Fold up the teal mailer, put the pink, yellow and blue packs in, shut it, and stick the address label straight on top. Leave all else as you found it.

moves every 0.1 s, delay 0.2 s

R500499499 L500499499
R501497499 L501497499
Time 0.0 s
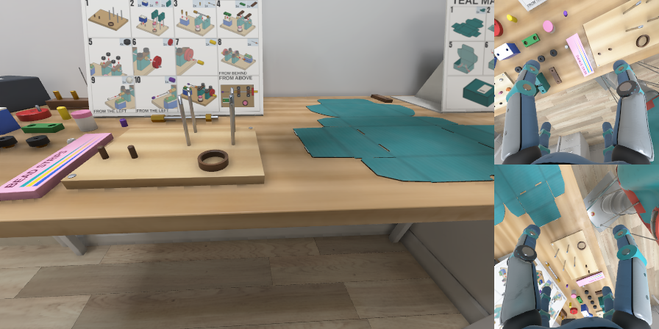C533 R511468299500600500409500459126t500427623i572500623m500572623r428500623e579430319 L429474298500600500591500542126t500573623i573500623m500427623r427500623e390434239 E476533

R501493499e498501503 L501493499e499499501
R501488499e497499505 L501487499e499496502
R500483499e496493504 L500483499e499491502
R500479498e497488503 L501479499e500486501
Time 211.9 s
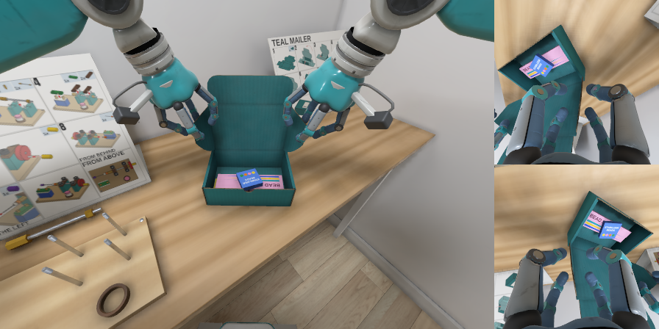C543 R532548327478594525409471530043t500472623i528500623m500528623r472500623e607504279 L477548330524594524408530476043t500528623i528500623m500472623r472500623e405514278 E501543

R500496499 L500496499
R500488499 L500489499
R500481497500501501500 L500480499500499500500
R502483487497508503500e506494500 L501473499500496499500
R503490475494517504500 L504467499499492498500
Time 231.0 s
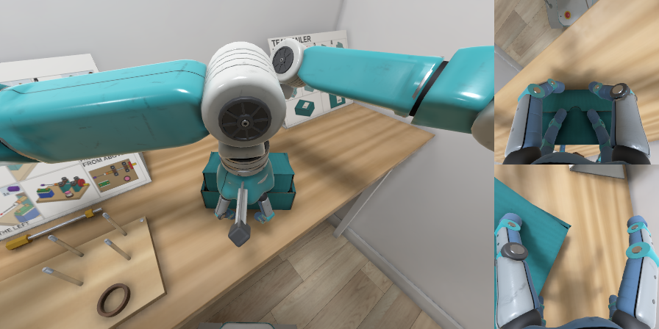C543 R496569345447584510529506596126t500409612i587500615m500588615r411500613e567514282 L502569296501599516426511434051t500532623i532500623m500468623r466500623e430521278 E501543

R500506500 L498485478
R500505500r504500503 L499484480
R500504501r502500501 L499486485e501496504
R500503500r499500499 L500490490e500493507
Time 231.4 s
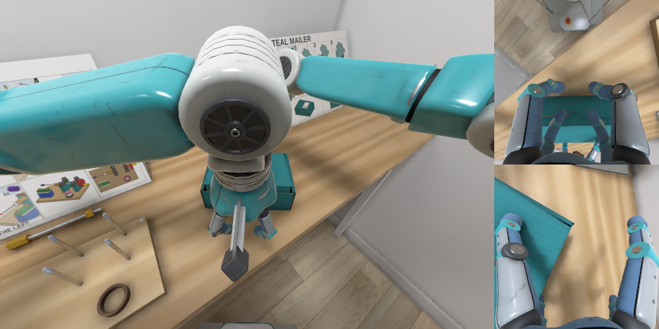C543 R496572345447584510529506596126t500409612i587500615m500588615r414500616e566515281 L501564287501599516426511434051t500532623i532500623m500468623r467500623e430522277 E501543

L499494495
Rr497500498
R500499500
hold
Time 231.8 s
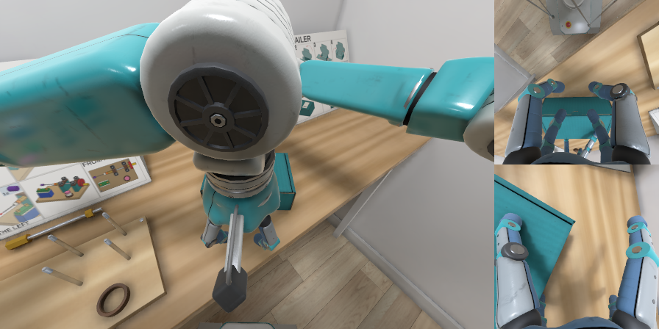C543 R496573345447584511529506595126t500409612i587500615m500588615r414500616e566515281 L501561284501599516426511434051t500532623i532500623m500468623r467500623e430520279 E501543

L498498500499499499500t500504500i504500500m500496500r497500500
R499500499501500499500 L487493501495497496500t500508500i508500500m500492500r493500500e479492505
R499500499502501498500 L472487503490495491500r493500500e458489503
R500500502502503498500 L455481505484491486500e435493490
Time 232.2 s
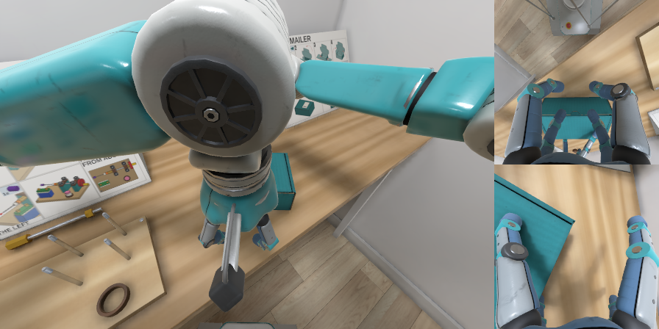C543 R496573345448584511529506595126t500409612i587500615m500588615r412500615e566515281 L498560284503599512427511432058t500536623i535500623m500465623r465500623e426519280 E501543

R503500504501505499500 L441476504478488482500
R505499506500507499500 L436473504476488481500
R507499507501508500500 L437473505477488481500
R508499508501509500500 L436474503478489481500
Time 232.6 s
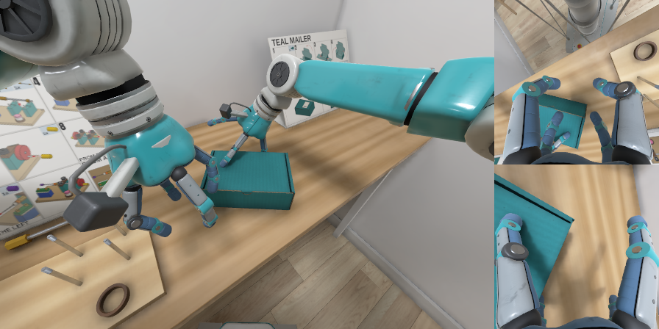C543 R497573346450585514534504594126t500410612i587500615m500588615r412500615e566515281 L479551285524596489440507421066t500540623i540500623m500460623r460500623e403516274 E501543

R509499508500509500500 L436475500482491483500
R509499508500510500500 L436476495488495487500
R510499508501511500500 L437478490495498491500e464475454
R511499508501511500500 L438480484503502495500e468471452
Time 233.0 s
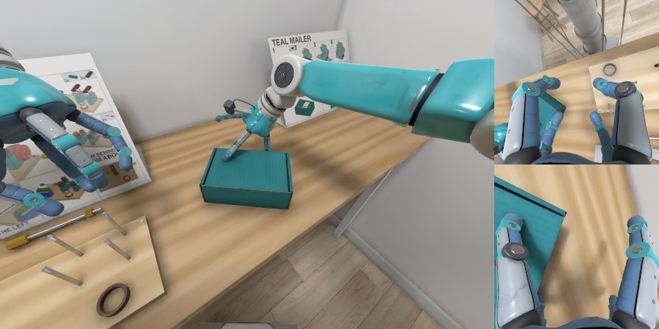C543 R501573350452585521547505588126t500410613i587500615m500588615r412500615e568515281 L452540285552580470453497412066t500540623i540500623m500460623r460500623e375508255 E501543

R511499507500510499500 L439481479509506498500e472469449
R511499506500510499500 L441482477512507500500e478467448
R511499506501510500500 L444483478513508501500
R511499505501509500500 L446485477514508502500
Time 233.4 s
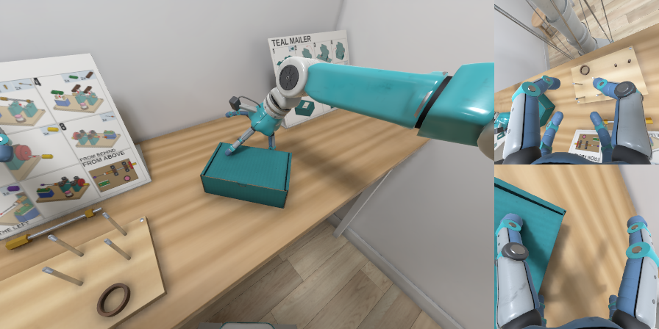C543 R506574354457586529562504578126t500410613i587500615m500588615r412500615e571516281 L421530277555579474448508415066t500540623i540500623m500460623r460500623e358492227 E501543

R510499505500509500500 L447486477514508503500e497482449
R509499504500509500500 L446488476515509506500e504501450
R509499504501508500500 L442489473518511510500e508504446
R509499503501507500500 L441492469520512514500e514508443
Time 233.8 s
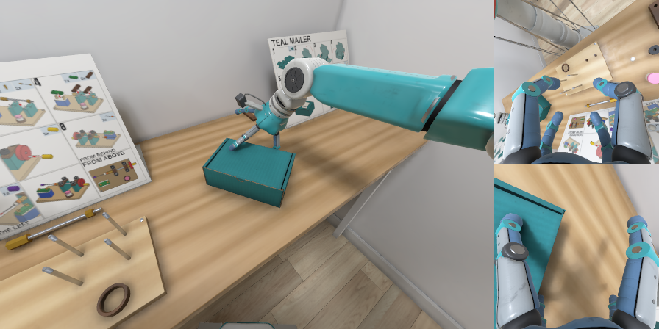C543 R510574357461585535572504569126t500410612i587500615m500588615r412500615e573518280 L397525267548586486436523427066t500540623i540500623m500460623r460500623e356484204 E501543

R509499502500507499500 L440495466522513518500e521515441
R506499502500505499500 L441497464523513520500
L442499464524513522500
L442502465523511523500e542531452
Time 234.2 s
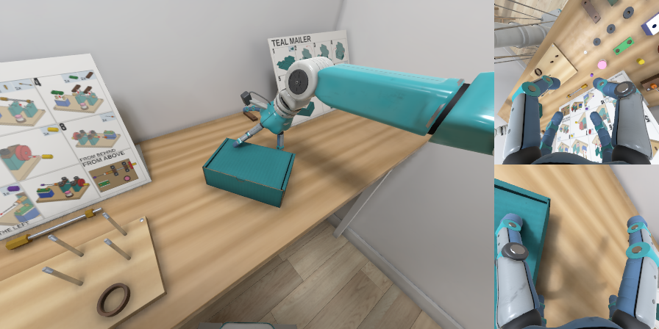C543 R514573358465585539579504562126t500410612i587500615m500588615r412500615e574518279 L371522254525596509418526450067t500540623i540500623m500460623r460500623e365489179 E501543

L444507467521507522500e544533462
L446513471517500519500e540530473
R500500500 L448518475514492516500
L451523480511484513500
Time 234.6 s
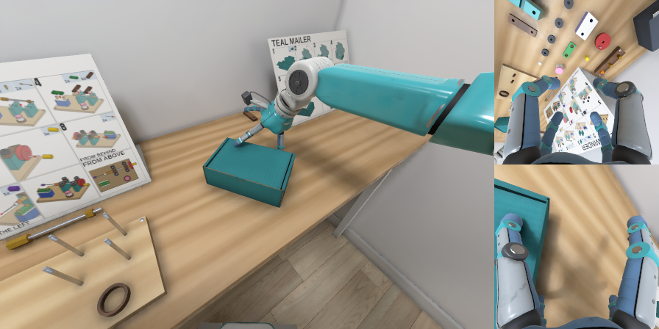C543 R514574358465585539579504561126t500410612i587500615m500588615r412500615e574518279 L345525241496592538407511464067t500540623i540500623m500460623r460500623e382502162 E501543

L454528485508478509500
L457531489506474507500
L458532491505472505500
L459532492506471504500
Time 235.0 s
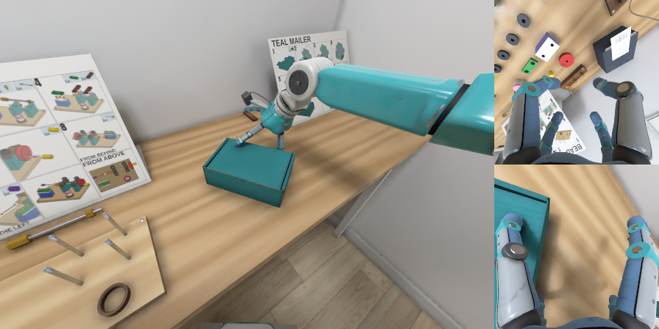C543 R514574358465585539579504561126t500410612i587500615m500588615r412500615e574519279 L324536234469584545421504439067t500540623i540500623m500460623r460500623e391512162 E501543

L459533493506470504500
L464529494505473503500
L473522496503479502500
L483514497502486502500
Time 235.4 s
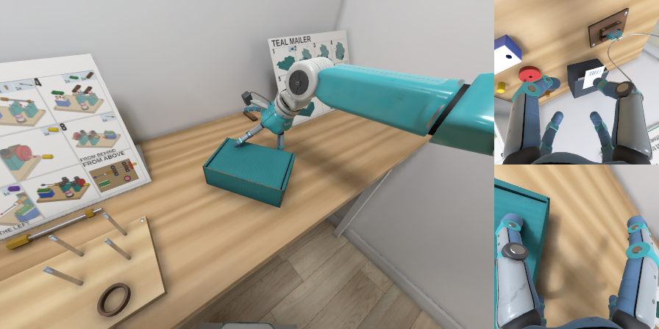C543 R514574358465585539579504561126t500410612i587500615m500588615r412500615e574519279 L305549230448579534453507412067t500540623i540500623m500460623r460500623e392522171 E501543

L493505499
hold
hold
hold
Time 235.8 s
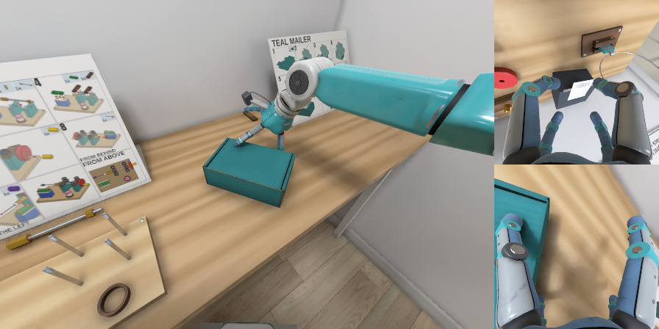C543 R514574358465585539579504561126t500410612i587500615m500588615r412500615e574519279 L301553229443577529464508407067t500540623i540500623m500460623r460500623e392525175 E501543

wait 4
R502499499500503500500 L499507500507500502500t500491500i492500500m500509500r508500500
R503499498500506500500 L497516499516501505500t500488500i488500500m500512500r512500500
R504499498501506500500 L495524499524502507500t500487500i488500500m500512500r512500500
R504499498501506499500 L493528501528502508500t500494500i493500500m500505500r507500500
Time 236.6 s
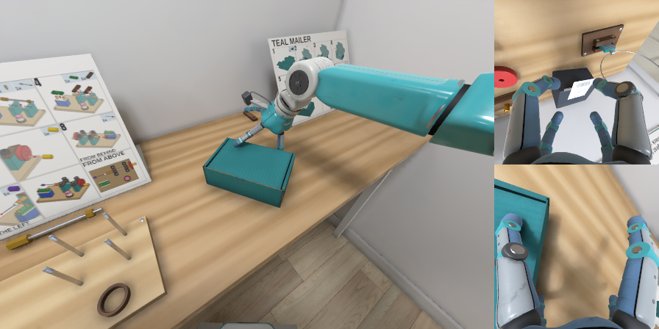C543 R514574358466585539580504560126t500410612i587500615m500588615r412500615e575519279 L300555229442575532463511408063t500538623i539500623m500462623r461500623e393526175 E501543

R504499499500507499500e503501499 L489522505523501507500t500495500i495500500m500506500r505500500
R503500499500507500500e503501499 L485513509515500505500t500497499i498500499m500503499r503500499
R503500499500506500500 L485506512508500503500t500493497i492500497m500509497r508500497
R503499498500506500500 L486502510504499502500t500498499i498500499m500502499r502500499
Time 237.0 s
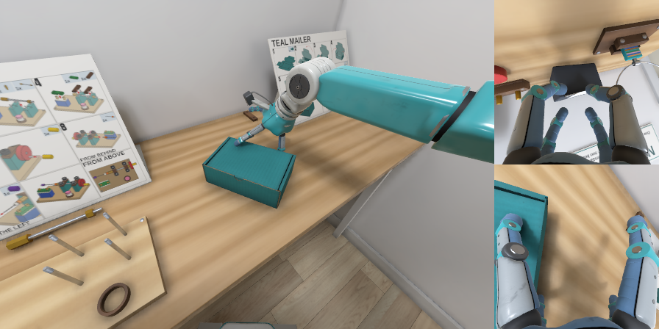C543 R516574358471585543586504551126t500410612i587500615m500588615r412500615e577520278 L296565231436551558458540419039t500526623i527500623m500473623r473500623e399532179 E501543

R504499498500507499500r499500499 L488500508t500496499i494500499m500506499r506500499
R503499498500506499500 L490499507t500494498i491500497m500509497r509500497
R501499498500504500500 L494499504t500503502i502500502m500498502r498500502
L498499502t500505502m500495502r495500502
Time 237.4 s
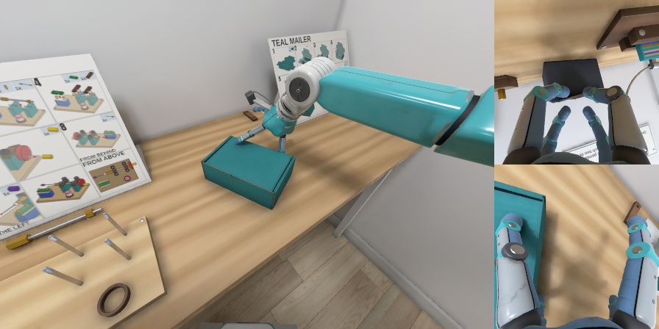C543 R518574357475585546590504543126t500410612i587500615m500588615r412500615e577522276 L290567235434546560458544421028t500521622i521500621m500479622r479500621e394532184 E501543

Rr498500499
Rr499500500
R500499500
Rr501500501 Lm500499500
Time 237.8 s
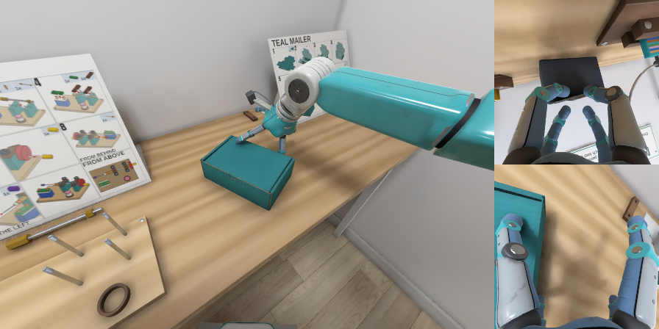C543 R518574356476585546591504540126t500410613i587500615m500588615r411500614e577522276 L289567236434546560458544421034t500524623i524500623m500477623r476500623e393532184 E501543

R500500501r501500500
Rr500500499
Rr500500499
hold
hold
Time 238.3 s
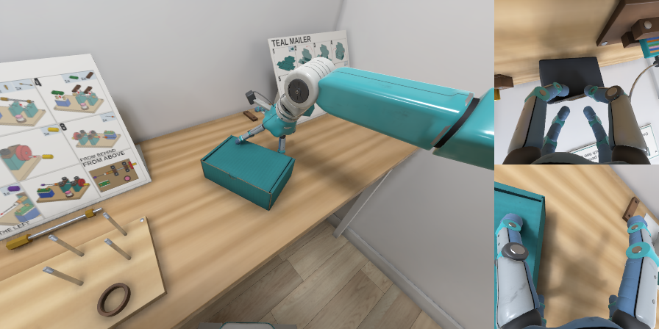C543 R518574357475585546591504541126t500410612i587500615m500588615r412500614e577522276 L289567236434546560458544421035t500524623i524500623m500476623r476500623e393532184 E501543

Rr500500501 L498501500t500495500i495500500m500505500r504500500
Rr501500501 L497502500
Rr500500501 L498501500t500495500i494500500m500505500r504500500
Lt500495500i494500500m500505500r504500500
Lt500495500i494500500m500505500r504500500
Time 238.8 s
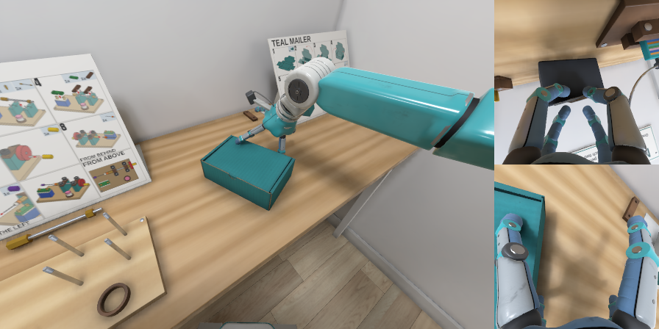C543 R518574357475585546591504540126t500410612i587500615m500588615r412500615e577522276 L288567236434546560458544421027t500520623i521500623m500479623r479500623e393532185 E501543

Rr499500499 Lt500495500i494500500m500505500r504500500
Lt500495500i494500499m500505500r505500500
Lt500495500i494500500m500506500r505500500
Rr501500500 Lt500495500i494500500m500506499r505500500
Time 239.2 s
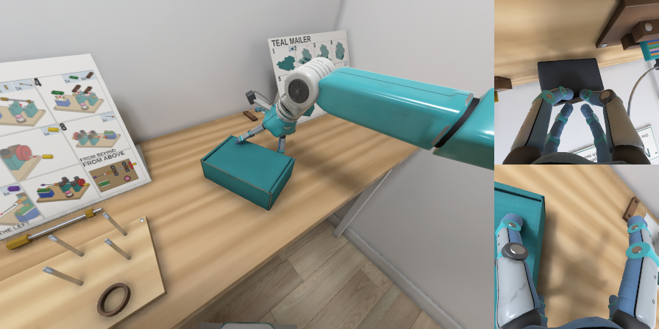C543 R518574357475585546591504540126t500410612i587500615m500588615r412500615e577522276 L288567236434546560458544421017t500514623i514500624m500484624r483500623e393532185 E501543

Lt500495500i495500500r505500500
Lt500494500i494500500m500502499r505500500
Lt500499500i494500500r505500500
Lt500500499i495500499r505500500
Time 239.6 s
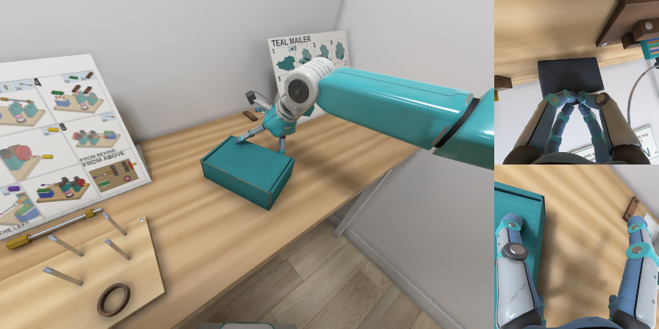C543 R518574357475585546591504540126t500410612i587500615m500588615r412500615e577522276 L288567236434546560458544421011t500509624i508500624m500485625r488500623e393532185 E501543

Lt500495497i494500496m500509496r504500497
Lt500490495i488500492m500514493r510500493
Lt500486492i483500488m500520489r516500489
Lt500486492i482500488m500519489r516500490
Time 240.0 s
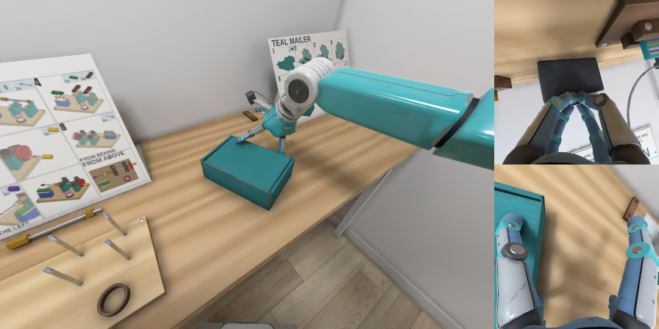C543 R518574357475585546591504540126t500410612i587500615m500588615r413500615e577522276 L288567236434545560458544421010t500509624i506500624m500486624r491500623e393532185 E501543

R501494500t500521510i477500508m500477508r524500508 L501499499
R502483500t500530510i473500508m500473508r527500508 L501493499t500487493
R507474498t500525508i476500506m500477506r524500506 L504483498m500515491
R513469493t500514503i484500502m500484502r517500502 L508472496m500513493
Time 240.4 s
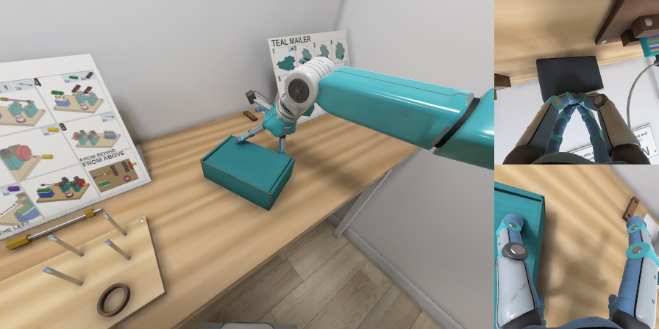C543 R518572357476585546591504540126t500420618i576500620m500576620r424500620e578521276 L288566236434545560458544421002t500507623i505500623m500491622r492500622e393531185 E501543

R518466487t500506501i486500501m500486501r514500501 L514466496499500499500t500490494i485500491m500510495r512500493
R518465484499500500500t500503500i488500500m500488500r513500500e526496498 L520464499497500499500t500491495i487500492m500508496r509500494e512498482
R510467482495502499500t500502500i488500500m500488500r512500500e516493503 L522470500496500499500r509500495e513500486
R496470481490505498500t500503500i488500500m500488500r512500500e498490509 L520478501496500499500e511500489
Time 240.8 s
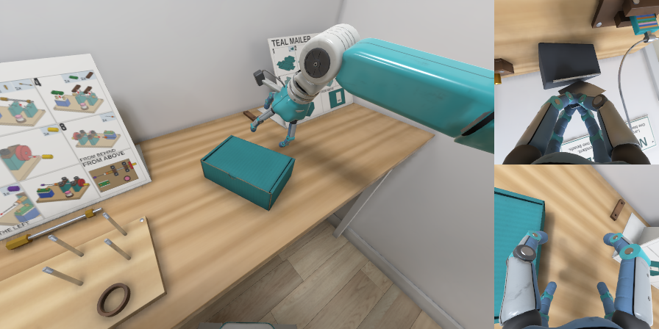C543 R524559353476585546591504540100t500441624i553500623m500554623r447500623e588520276 L292554235435547559458543420001t500506623i506500623m500492622r493500622e396529177 E501543

R483473480487507498500t500506500i488500500m500488500r512500500 L513487501497500499500e506499494
R476476480485507498500t500510500i488500500m500488500r512500500 L505494500
R478481483486507498500t500512500i489500500m500489500r510500500
R484486487489506499500t500512500i495500500m500495500r505500500
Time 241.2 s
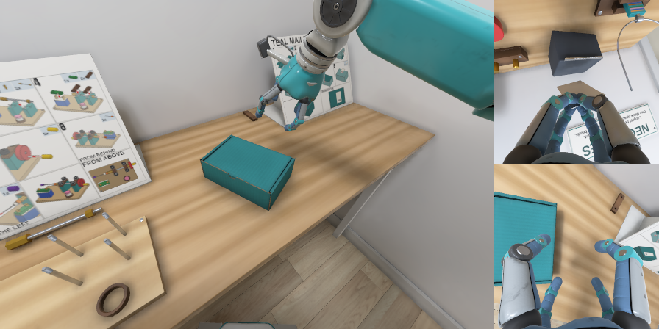C543 R521547344481592534595508532081t500446624i540500623m500540623r461500623e582516281 L300547235435551557459539418001t500506623i506500624m500492622r493500622e400529174 E501543

R490490492493503499500t500511500i496500500m500495500r504500500
R495495496t500512500 Lr510501494
R499499499499500500500t500502499i496500499m500496499r504500499 Lm499508496r510501494
Rt500505499i490500498m500490498r509500498 Lm499508496r510501494
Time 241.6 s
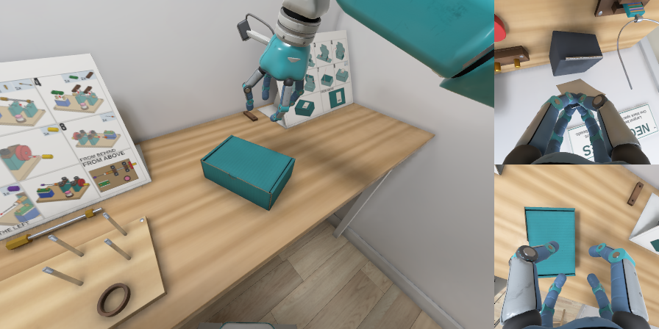C543 R515541339485596522597509524058t500461624i532500623m500532623r469500623e576513283 L300547235436551557459539418001t500506623i506500624m500492622r493500622e400529174 E501543

Rt500502500i499500500m500499500r501500500 Lm499508496r510501494
Rt500507499i495500499m500494499r505500499 L507497501500503497500m499508496r510501494
Rt500502500i504500501m500504501r496500501 L520494504498508493500m499508496r510501494
Rt500502500r496500501 L535490507496513488500m499508496r510501494
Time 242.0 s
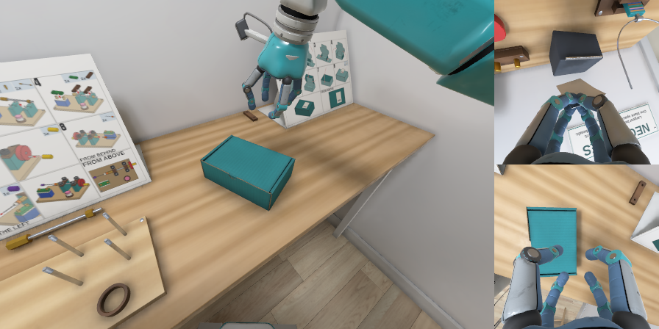C543 R515542339485597521597510524047t500466623i527500622m500526623r474500622e576513283 L300546235436552557459540418001t500506623i506500624m500492622r493500622e399529173 E501543

L550485511496519482500m499508495r510501494e494479478
L559484514494522478500m499508495r511501494e490477481
L561484517492522478500t500490494i485500490m499510494r512501493
R500498500i501500500m500501500 L561486521490521480500t500488493i483500489m499512493r514501491
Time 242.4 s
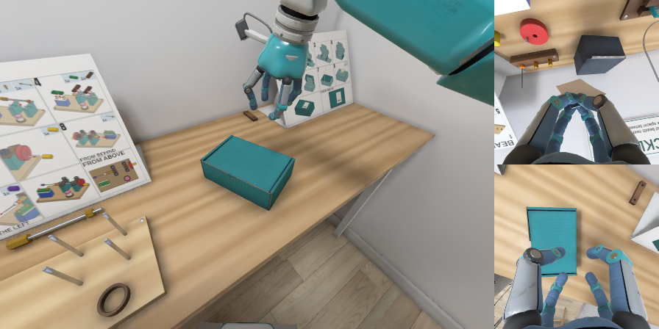C543 R515542339485597521597510524047t500469623i529500623m500529623r471500623e576513283 L319542240463566565450545426001t500506623i506500624m500492622r493500622e397520164 E501543

L560488525488521482500m499512493r514501491
L559490529485520485500m499512493r514501491
L558492534483519487500m499512493r514501491
L556493536483518489500m499512493r514501491
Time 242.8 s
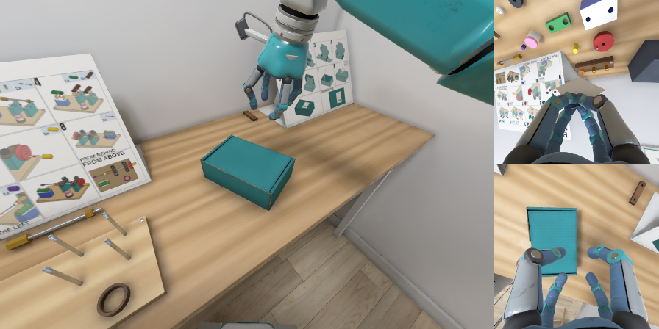C543 R515541339485597521597510524048t500469623i530500623m500530623r470500623e576513283 L346537250504582558441549435001t500506623i506500623m500492621r493500622e386511165 E501543

L556494537483517490500m499512493r514501491
L557495536484516492500m499512493r514501491
L556497536486514494500m499512493r514501491
L556498535489510495500m499512493r514501491
